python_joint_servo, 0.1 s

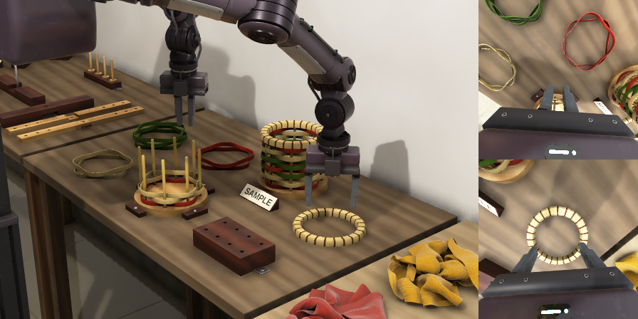R joints 73 37 -114 57 -53 6 70, 539 -340 69, 0 0 -100, 71 -71 0, 84. L joints 85 24 -117 88 -61 -4 16, 469 108 143, 0 0 -100, 67 -74 0, 18. Torso joints 901. Base. Camera -565 -1444 821, 56 73 -39, 79 -61 -1
right.servo_j([1.277, 0.654, -1.994, 1.000, -0.931, 0.101, 1.218])
right.gripper.move(0.084)
left.servo_j([1.481, 0.420, -2.038, 1.536, -1.062, -0.069, 0.287])
left.gripper.move(0.018)
torso.move(0.901)
base.move(0.000, 0.000, 0.000)

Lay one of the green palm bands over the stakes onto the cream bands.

right.servo_j([1.278, 0.655, -1.993, 1.001, -0.931, 0.100, 1.219])
left.servo_j([1.479, 0.490, -2.063, 1.464, -1.027, -0.030, 0.164])
